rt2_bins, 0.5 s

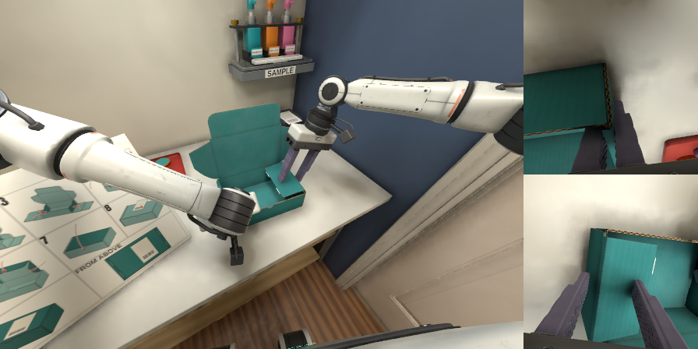R 512 -158 79, -7 30 -95, -23 92 31, 56. L 457 47 26, 57 14 -81, -24 97 0, 9. Base. Head -9 45. Camera 149 -12 467, 70 -11 -70, -15 -99 0

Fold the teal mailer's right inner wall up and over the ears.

0 126 131 107 108 51 116 192 128 128 134 128 128 127 189 128 128 128 128 128
